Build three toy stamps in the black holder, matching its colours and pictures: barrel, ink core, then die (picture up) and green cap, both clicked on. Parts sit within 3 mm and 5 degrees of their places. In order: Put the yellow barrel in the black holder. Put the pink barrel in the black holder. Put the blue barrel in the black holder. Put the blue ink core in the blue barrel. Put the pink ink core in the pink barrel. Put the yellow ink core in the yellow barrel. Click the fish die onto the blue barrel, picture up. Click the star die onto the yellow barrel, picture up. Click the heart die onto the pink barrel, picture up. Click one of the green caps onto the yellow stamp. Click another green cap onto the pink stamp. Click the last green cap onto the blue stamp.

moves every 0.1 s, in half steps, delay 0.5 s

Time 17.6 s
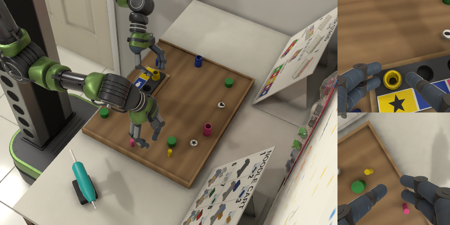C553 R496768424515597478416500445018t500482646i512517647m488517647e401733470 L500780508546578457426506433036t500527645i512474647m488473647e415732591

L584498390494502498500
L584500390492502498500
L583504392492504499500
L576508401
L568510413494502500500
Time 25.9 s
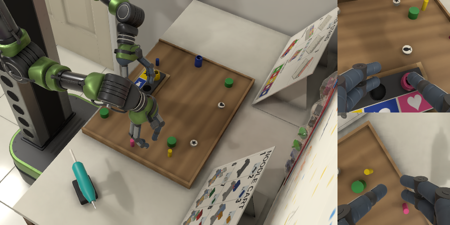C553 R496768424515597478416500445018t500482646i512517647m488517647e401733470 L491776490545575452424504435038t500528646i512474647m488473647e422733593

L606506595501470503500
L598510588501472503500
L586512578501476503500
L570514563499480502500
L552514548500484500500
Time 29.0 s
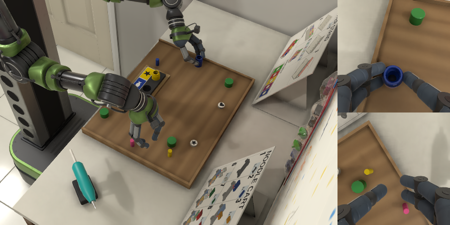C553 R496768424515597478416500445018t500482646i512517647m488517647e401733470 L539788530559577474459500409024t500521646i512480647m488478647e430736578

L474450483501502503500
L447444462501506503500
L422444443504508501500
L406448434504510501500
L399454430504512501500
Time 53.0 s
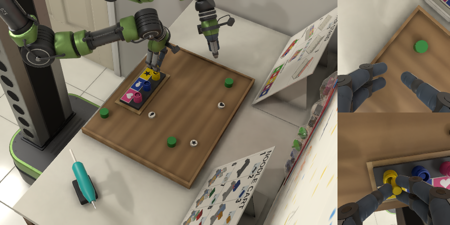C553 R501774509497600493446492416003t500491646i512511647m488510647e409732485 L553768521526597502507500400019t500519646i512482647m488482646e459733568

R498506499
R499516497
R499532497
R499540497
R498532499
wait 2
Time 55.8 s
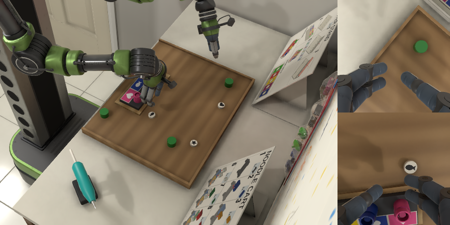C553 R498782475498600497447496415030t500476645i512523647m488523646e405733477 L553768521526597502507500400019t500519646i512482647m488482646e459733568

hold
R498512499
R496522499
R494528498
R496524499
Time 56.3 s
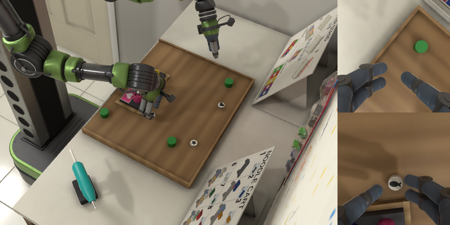C553 R498788468498600498447497415030t500476645i512523647m488523646e405733475 L553768521526597502507500400019t500519646i512482647m488482646e459733568

hold
hold
hold
hold
Rt500504500i500495500m500495500
hold
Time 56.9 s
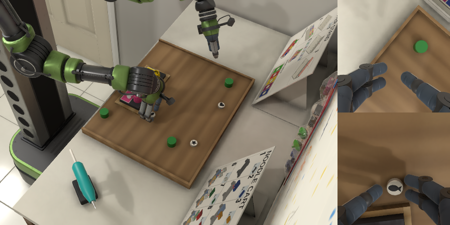C553 R497792467498600498447497415030t500476645i512523647m488523646e405733475 L553768521526597502507500400019t500519646i512482647m488482646e459733568

Rt500504500i500495500
Rt500504500i500495500m500495500
Rt500504500i500495500m500495500
Rt500504500i500495500m500495500
Rt500499500i500494500m500500499
Rt500506498i500495498m500495498
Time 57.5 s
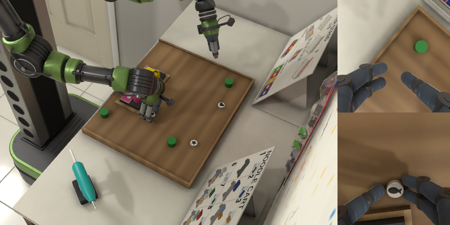C553 R498793467498600497447497415024t500479645i512519647m488519647e405733475 L553768521526597502507500400019t500519646i512482647m488482646e459733568

Rt500518492i500487494m500486494
Rt500528486i500481490m500479491
R497490501t500521490i500485493m500484494
R497474501t500520491i500484493m500483493
R496452513497500501500i500483493
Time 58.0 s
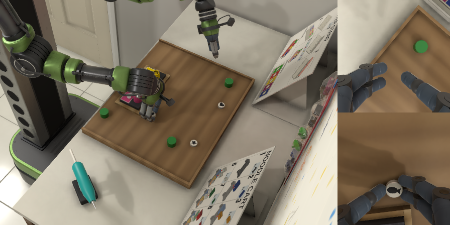C553 R497793467498600497447497415018t500481646i512514647m488516647e405733475 L553768521526597502507500400019t500519646i512482647m488482646e459733568

R492434537t500520491m500482493
R487428567497502503500t500521490i500482492m500481492
R482434595494502504500
R480452607494502504500t500522490i500481492
R480470607t500522489i500481491m500480491
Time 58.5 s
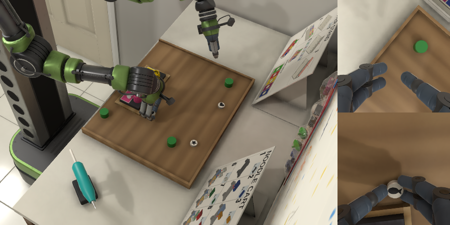C553 R497790468498600497447497415013t500484644i512514646m488515646e405733475 L553768521526597502507500400019t500519646i512482647m488482646e459733568

R481490593497502503500t500523489i500480491
R485504573m500479491
R488510549t500524488i500479490
R493508527500500500500m500478490
hold
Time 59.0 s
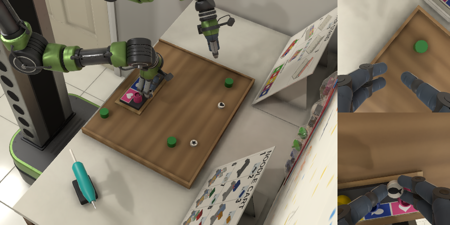C553 R494777486496600493446492416013t500484644i512514646m488515646e402734480 L553768521526597502507500400019t500519646i512482647m488482646e459733568

Rt500525487i500478489
Rt500526487m500477490
Rt500526486i500477489m500477489
hold
hold
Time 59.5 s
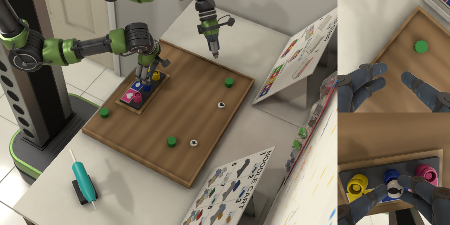C553 R493779496495600492446491416013t500484644i512514646m488515646e400734482 L553768521526597502507500400019t500519646i512482647m488482646e459733568

R496506499t500529484i500474487m500474487
R496514499503500499500t500530483i500474486m500473487
R496520499i500473486
R498522499
R498524499
R497526501
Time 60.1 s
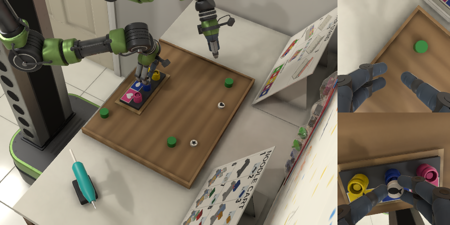C553 R493779496495600493446491416013t500485644i512514646m488515646e400734482 L553768521526597502507500400019t500519646i512482647m488482646e459733568

R497526501
R497530501
R496530499
R496526499
R496506499
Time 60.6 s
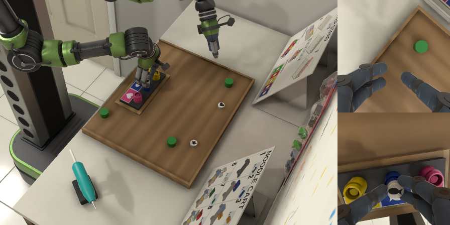C553 R493782496496600494446492416012t500485643i512514646m488515646e399734482 L553768521526597502507500400019t500519646i512482647m488482646e459733568

R496488499
R496486499
R496486501
hold
hold
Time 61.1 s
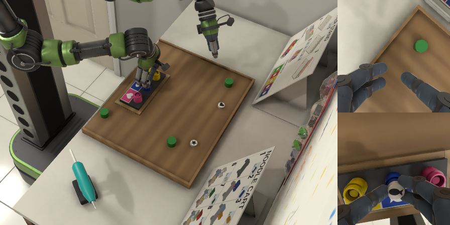C553 R493783496496600493446492416012t500486643i512514646m488515646e400734482 L552768521526597502507500400019t500519646i512482647m488482646e459733568

hold
hold
R500506500t500516493i500486495m500486495
R500512500t500499500i500499500m500499500
R498512499t500498500i500501500m500501500
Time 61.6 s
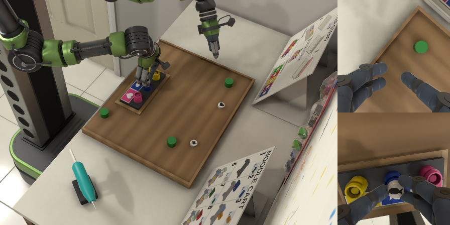C553 R492781496495600494446492416012t500485643i512514646m488515646e400734482 L553768521526597502507500400019t500519646i512482647m488482646e459733568

Rt500498500i500502500m500502500
R496500499t500498500i500504500m500504500
R498494499t500493501i500510500m500509500
R498472499t500490502i500511500m500510500
R504450495t500492502i500508500m500507500
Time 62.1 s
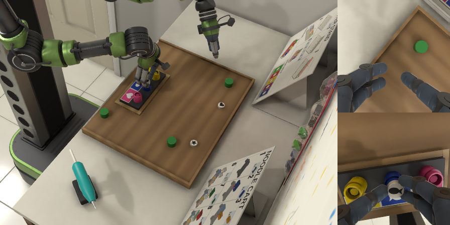C553 R493782496495600494446492416015t500483643i512515647m488516647e399734482 L553768521526597502507500400019t500519646i512482647m488482646e459733568

R521448467500506500500t500496501i500503500m500503500
R544462434501510498500
R567480404503516499500
R576494388503516499500
R580504383501518498500
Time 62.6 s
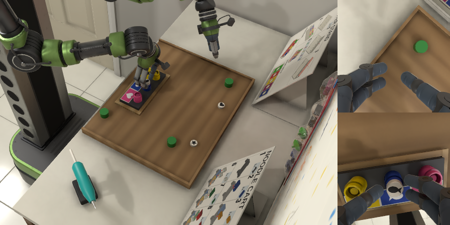C553 R493779496495600494446492416035t500474645i512526646m488526647e400734482 L553768521526597502507500400019t500519646i512482647m488482646e459733568

R580510383501518498500
R580514383501518498500
R580518383501518496500
R577524384501518496500
R576532388501518496500
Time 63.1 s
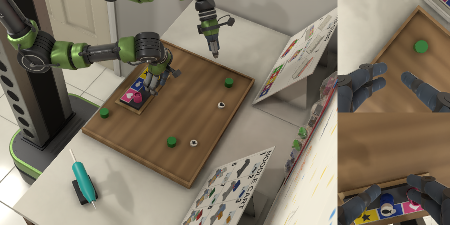C553 R504775480495600495439493421036t500473645i512526647m488526647e409732479 L553768521526597502507500400019t500519646i512482647m488482646e459733568

R569536398501516498500
R560540410499514497500
R545538431499512497500
R533536450499510497500
R517524472
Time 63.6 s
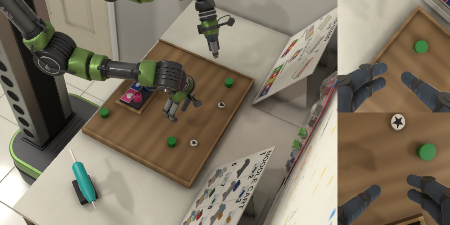C553 R523779453496600498428495431036t500473645i512526647m488526647e429722467 L553768521526597502507500400019t500519646i512482647m488482646e459733568

hold
hold
R497500501501500498500
hold
hold
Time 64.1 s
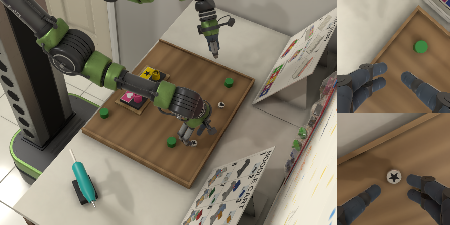C553 R533788439496600498423496437036t500473645i512526647m488526647e442710459 L553768521526597502507500400019t500519646i512482647m488482646e458733568

hold
R497508501t500502500i500498500m500498500
R496518501t500511497i500492498m500492498
R496524501t500504499i500497499m500497499
R497522501t500512496i500491497m500490497
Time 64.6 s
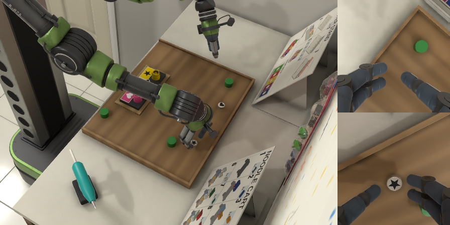C553 R533788439497600498422497437036t500473645i512526647m488526647e442710458 L553768521526597502507500400019t500519646i512482647m488482646e458733568

R498512499t500496502i500501501m500501501
Rt500496502
Ri500504502
hold
hold
Rt500505500i500495500m500495500
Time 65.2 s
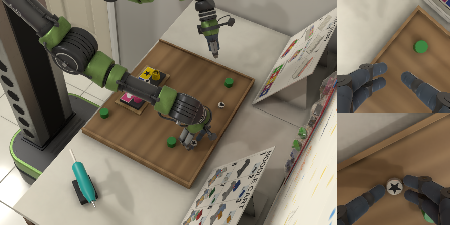C553 R533792439497600498422497437024t500480644i512521645m488521645e443709458 L553768521526597502507500400019t500519646i512482647m488482646e458733568

Ri500495500
Rt500505500i500495500
Rt500505500i500495500m500495500
Rt500505500i500495500m500495500
Rt500501500i500495500m500495500
Rt500506497i500495498m500496498
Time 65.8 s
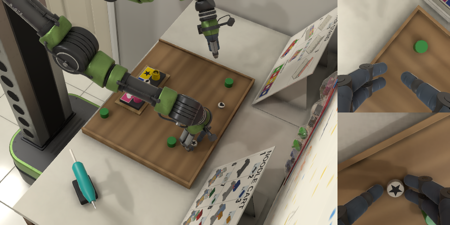C553 R533793438497600498422497437028t500477646i512522647m488522647e444708458 L553768521526597502507500400019t500519646i512482647m488482646e458733568

Rt500518491i500487494m500487494
Rt500529484i500480490m500479490
Rt500530483i500478489m500477489
R497488501t500528485i500477489
R497472501t500526486
R490456518498498499500
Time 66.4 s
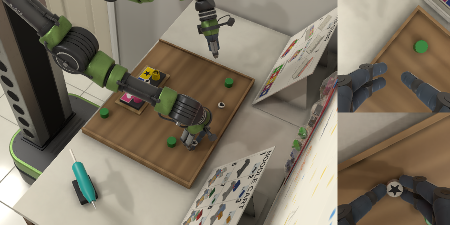C553 R533793438497600498422497437017t500482646i512516647m488516647e444708458 L553768521526597502507500400019t500519646i512482647m488482646e458733568

R476446547498492499500
R460448579499488502500
R448452603499486502500
R444462616499484504500
R442470620497484501500
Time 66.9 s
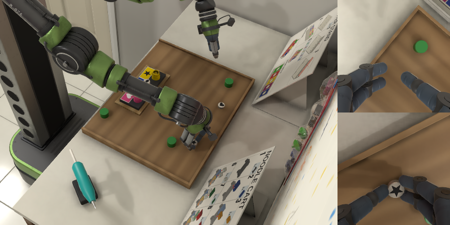C553 R533791439497600498422497437013t500486643i512515646m488515646e443709458 L553768521526597502507500400019t500519646i512482647m488482646e458733568

R442476622499484502500
R442480622499484502500
R442484622499484504500
R440488621499484504500
R439492623499484502500
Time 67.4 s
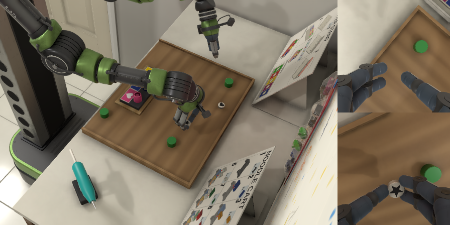C553 R526781454497600497427496431013t500486643i512515646m488515646e431721467 L553768521526597502507500400019t500519646i512482647m488482646e458733568

R440496621499484502500
R444498616499484502500
R449502606499486502500
R457506587499488502500
R465510569499492502500
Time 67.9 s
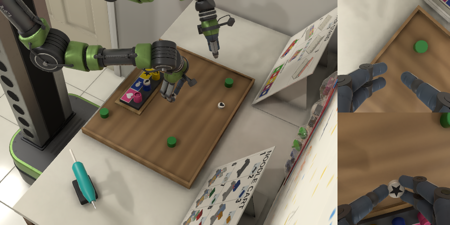C553 R514777480496600495436493423013t500486643i512515646m488515646e419728478 L553768521526597502507500400019t500519646i512482647m488482646e459733568

R476510547
R485506527502496501500t500525487m500476488
hold
hold
hold
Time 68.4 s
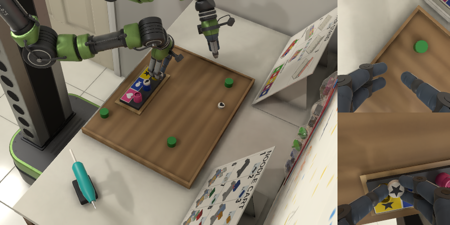C553 R503777503495600493445492417013t500486643i512515646m488515646e410731484 L553768521526597502507500400019t500519646i512482647m488482646e459733568

hold
hold
R500506500497500501500t500528485i500474487m500474487
R499512502t500529484i500473486
R499518502496500501500m500473486
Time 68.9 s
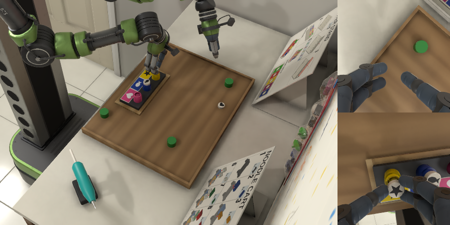C553 R500779509495600493447492415013t500485644i512515646m488515646e408732485 L553768521526597502507500400019t500519646i512482647m488482646e459733568

R499520502
R499522502
R499524502
R497526501
R496530501
R496528499t500530482i500474488m500474488
